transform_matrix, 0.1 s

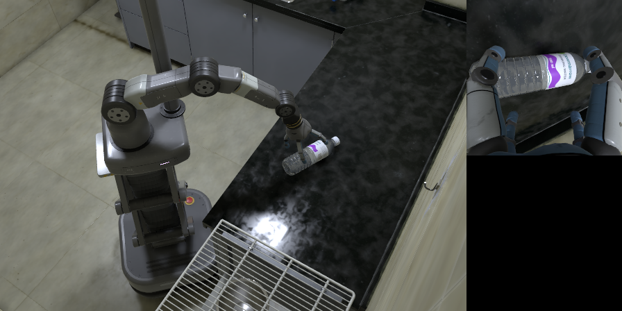R 125 579 94, 7 37 -93, 39 85 36, 125, tips 0 -69 123, 69 0 124, 0 69 124, -69 0 124. Camera 1019 178 1347, -58 9 -81, 22 98 -4
matrix: -0.918 0.390 0.072 0.125 0.387 0.846 0.367 0.579 0.082 0.365 -0.927 0.094; gripper: 0.125; thumb: 0.000 -0.069 0.123; index: 0.069 0.000 0.124; middle: 0.000 0.069 0.124; ring: -0.069 0.000 0.124

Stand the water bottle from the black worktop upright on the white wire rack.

matrix: -0.919 0.387 0.076 0.127 0.387 0.844 0.371 0.590 0.079 0.370 -0.925 0.071; gripper: 0.119; thumb: 0.000 -0.066 0.123; index: 0.065 0.000 0.124; middle: 0.000 0.065 0.124; ring: -0.065 0.000 0.124
